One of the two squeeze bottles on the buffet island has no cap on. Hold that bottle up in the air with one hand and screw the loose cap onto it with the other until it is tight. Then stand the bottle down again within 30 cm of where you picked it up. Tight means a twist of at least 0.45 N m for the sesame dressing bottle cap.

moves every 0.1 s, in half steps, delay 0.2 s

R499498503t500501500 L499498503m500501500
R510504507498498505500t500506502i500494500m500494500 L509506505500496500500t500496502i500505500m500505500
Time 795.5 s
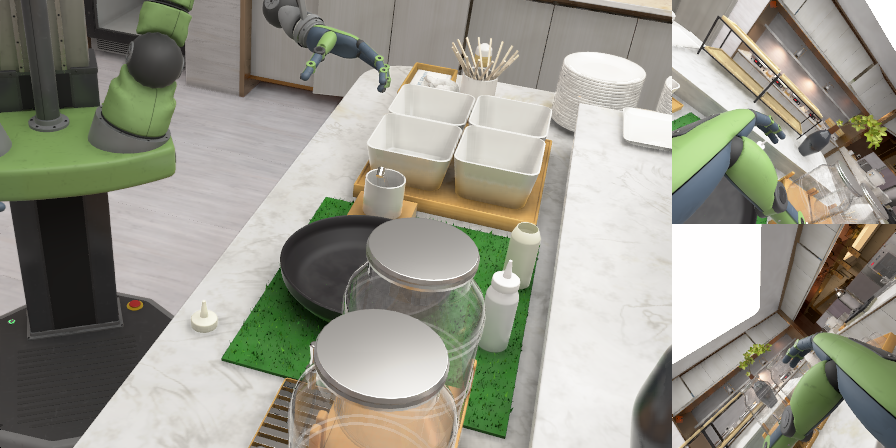C533 R381674511599500514513463408118t515472641i523610644m506610644e294606563 L514642590507526404401494492118t515527641i523390644m506390644e440586714

R527514516494496516500t500511502i500488500m500488500 L526520510503492501500
R547524527490494526500t500511504i500488500m500488500 L549540516505486502500i500505500m500505500
R566534536488492536500t500511501i500488500m500488500 L569558522511482504500t500496501i500501500m500501500
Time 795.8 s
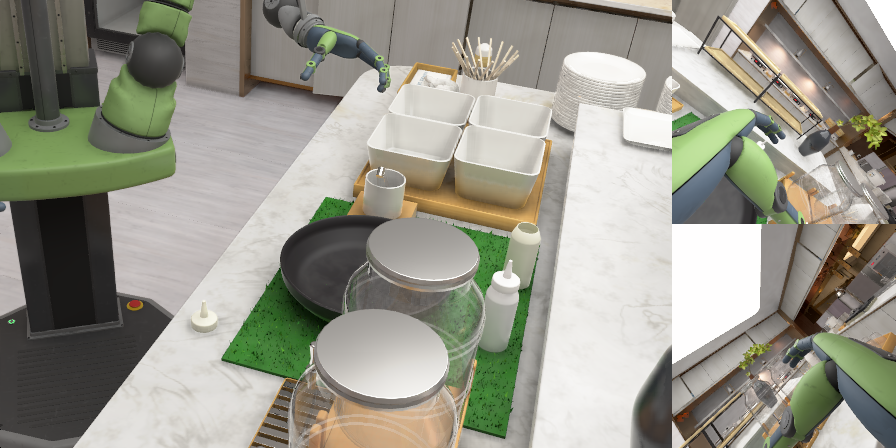C533 R382674511599500514513463408118t515474641i523609644m506609644e294606563 L514642590507526404401494491118t515527641i523391644m506391644e440586714

R579538544486492541500t500508503i500498500m500499500 L582568527511478504500t500492502i500504500m500502500
R587542547483490545500t500516501i499492501m500497500 L589574528512474503500t500498500i500503500m500503500
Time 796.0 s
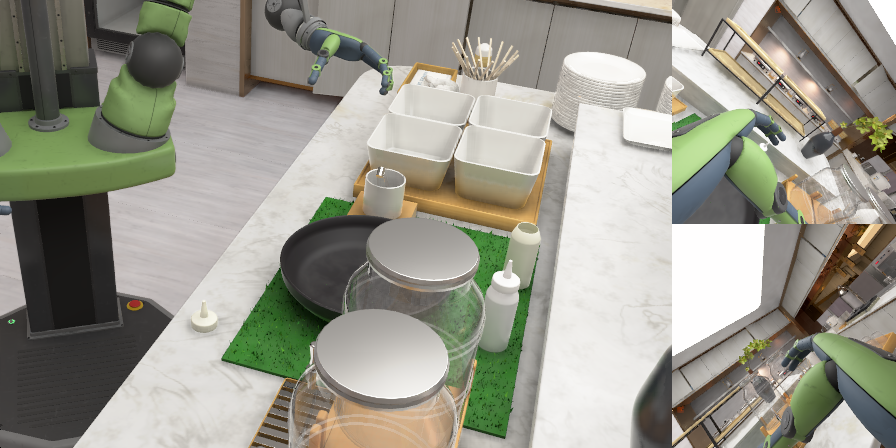C533 R385676513599506516517462409103t515482643i523600644m506600644e296605564 L517644591510527404401494488114t515523642i523395644m506395644e441586712

R589542548482490548500t500496498i500497500m500497500 L592574529512474503500t500495502i500504501
R589544548482490548500t500496500i500497500 L594576528512472503500t500489502i500508501m500505500
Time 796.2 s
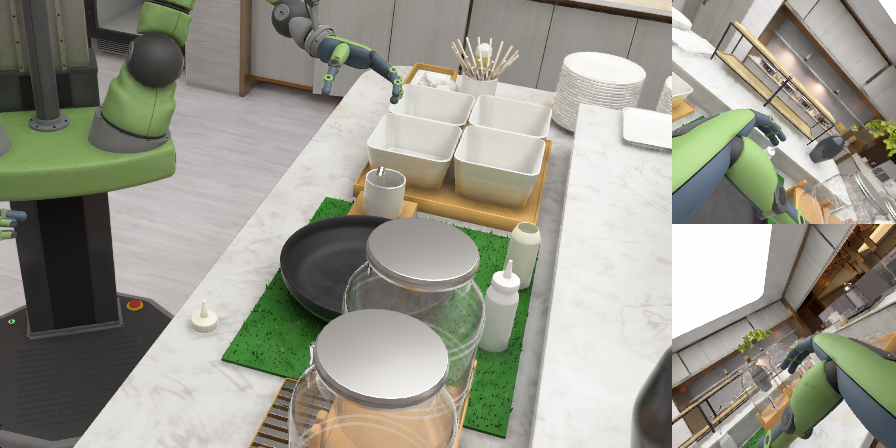C533 R391680516597517517523461411092t515488645i523595644m506595644e299604565 L524650593514530406402493483110t515520643i523395644m506395644e443584707

R589544548482490548500t500496496e564476531 L594576528513472505500t500501499i500499500m500501500
R589544548484490547500t500513503i500492500m500496500e569478533 L594576528513472505500t500505498i500498499m500499500
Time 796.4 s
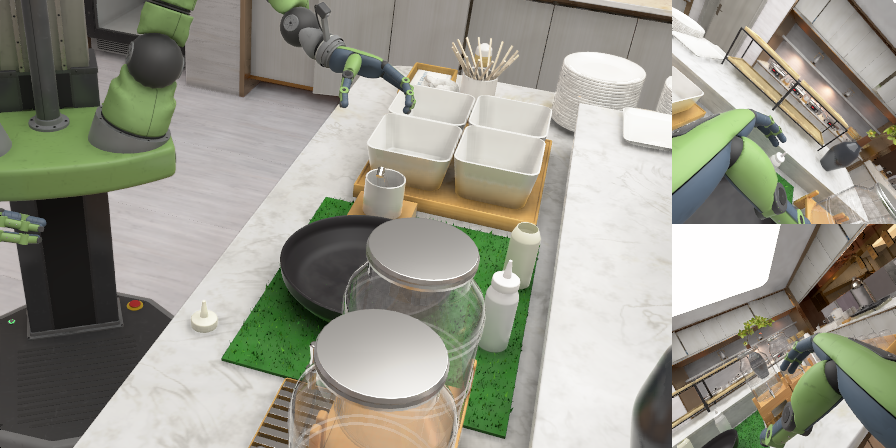C533 R397684520594529519530460413085t515494647i523591644m506595644e303602567 L531656595520533408403493476106t515519643i523398644m506398644e446583701

R592544549482490548500t500503497i500501500m500499500 L594576528512474503500
R592546549482490548500t500506500i500497500m500498500 L594576528512474503500
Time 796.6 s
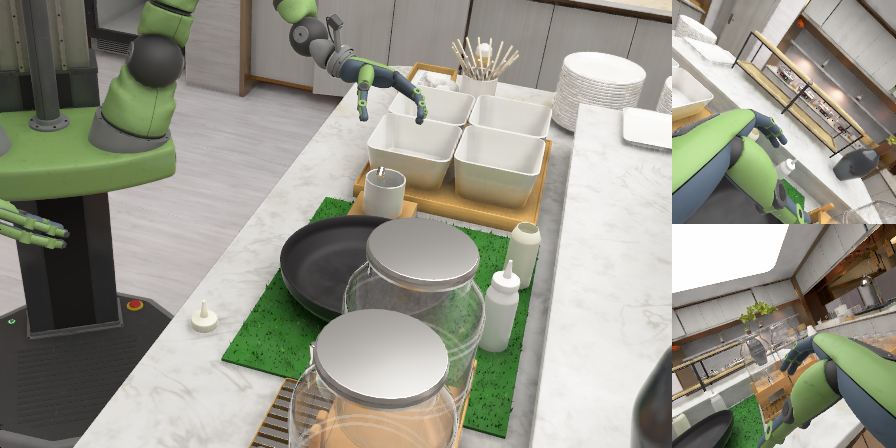C533 R404688523589542520537460416091t515487646i523592644m506593644e307600569 L539662597526536411405492469095t516512645i523402645m506400644e450582693

R592546549482490548500t500495496i500505500m500502500 L593576526512474503500
R592546549482490548500 L593576526512472503500
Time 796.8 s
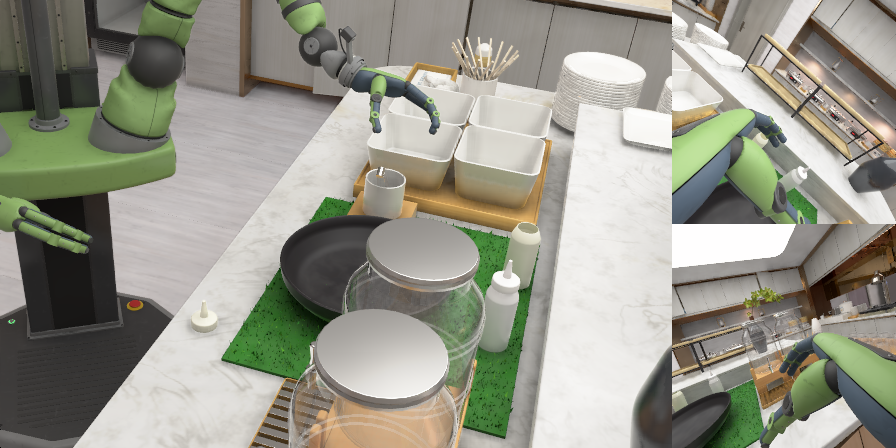C533 R411693527582554520545462419080t515494647i523587644m506591644e313598572 L547668599532540414408492462106t515520643i523398644m506398644e453582684

R592546549484490547500 L593576526512472503500
R593546551484490547500 L593576526512472503500
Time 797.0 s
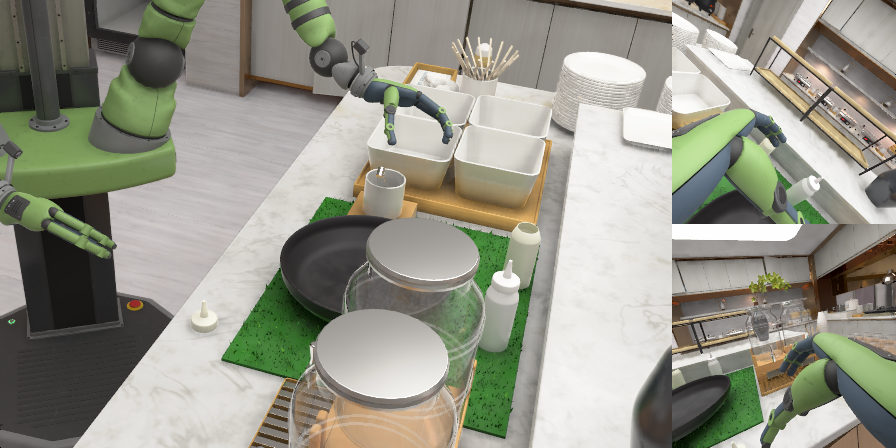C533 R418697530574565519552464422082t515493644i523589644m506591644e319597574 L555675602537543418411493456108t515520643i523398644m506398644e456583674

R593548551484490547500e610502556 L593576526512474503500
R593548551482490548500e618508563 L592576525512474503500
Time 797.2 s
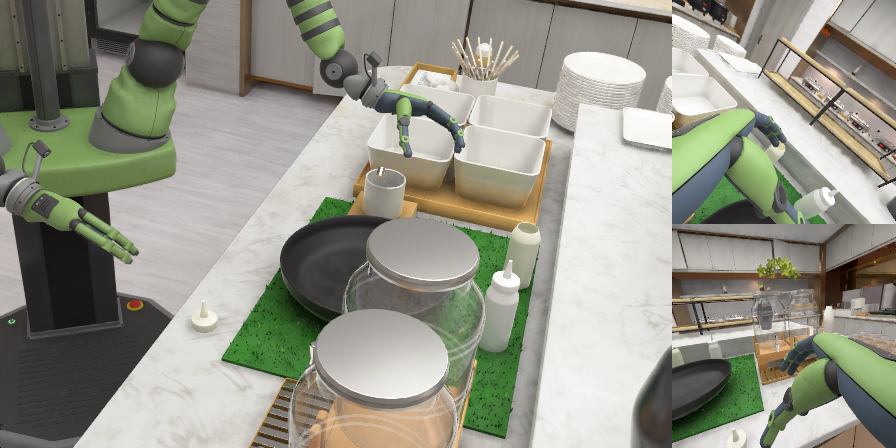C533 R425702534564574518558468425087t515490643i523592644m506592644e325597577 L563681604543546422414493449108t515520643i523398644m506398644e460586665

R593552551482490548500 L591576523512474503500
R590554550482492548500 L592578520513472505500
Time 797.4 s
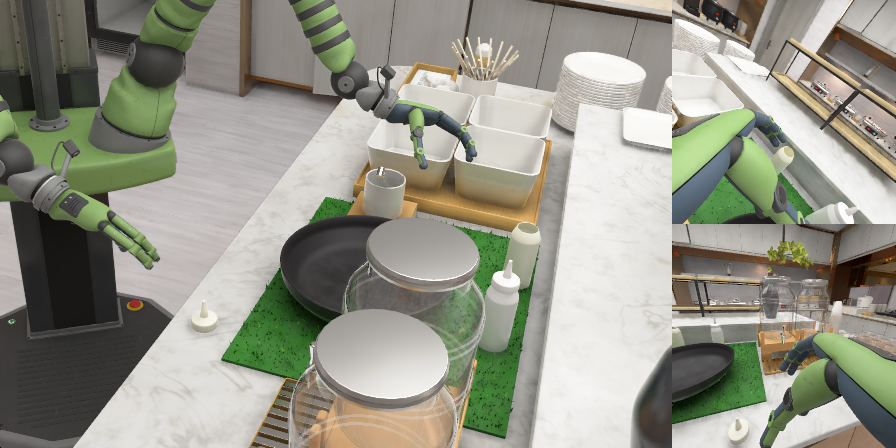C533 R432706538554583517564472428088t515490643i523592644m506592644e333597580 L570687606548549427418494443108t515520643i523398644m506398644e465589656

R587560547481492546500 L590578515513472505500
R584564546481490546500 L589580508512474503500
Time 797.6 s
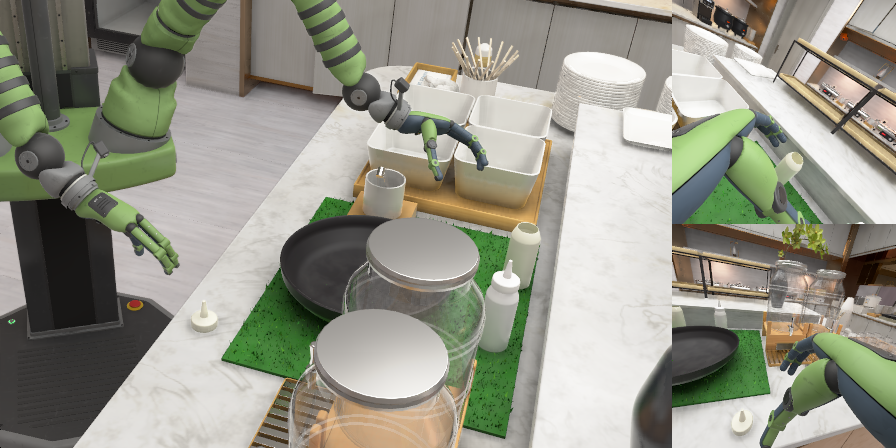C533 R439711541542590514569478431088t515490643i523592644m506592644e342598585 L578694608552552432422495437108t515521643i523398644m506398644e469594647

R575570541483490545500 L581578499511476504500
R564572535484490542500 L572576490510476502500
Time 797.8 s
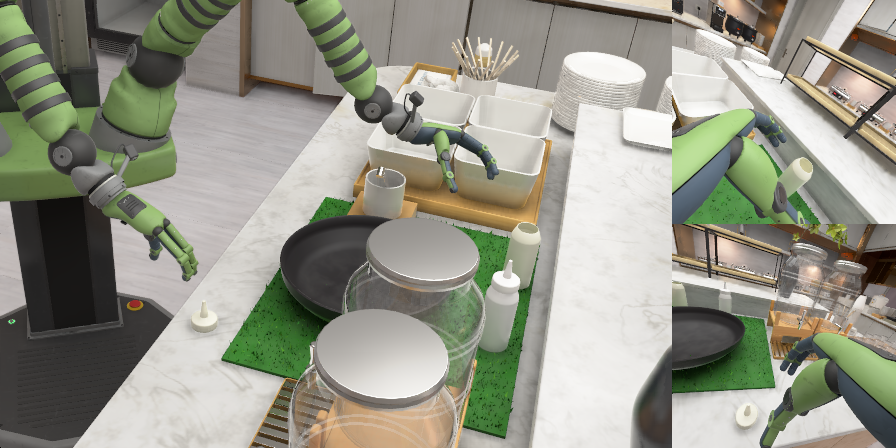C533 R445716545530595511573484434088t515490643i523592644m506592644e351600590 L586700610556555438427496431108t515521643i523398644m506398644e473600639

R547570527487492534500 L556566479508482503500
R528564518489494525500 L541554475506488499500
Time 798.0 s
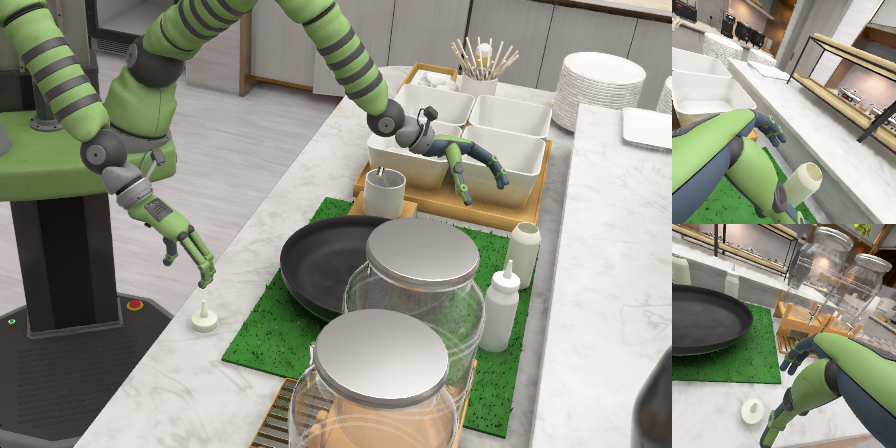C533 R451721548518598507577490437088t515490643i523592644m506592644e360604594 L593707611559557443432498427108t515521643i523398644m506398644e476608631

R512550508492498517500 L526538480
L512522488502496499500
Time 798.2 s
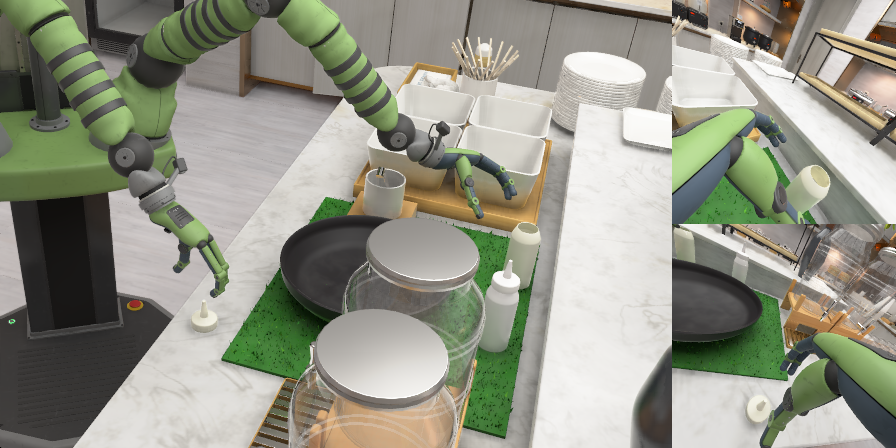C533 R455727550507600503579496439088t515490643i523592644m506592644e367609597 L598713609562559448436499423108t515521643i523398644m506398644e478616622

R499512503
hold
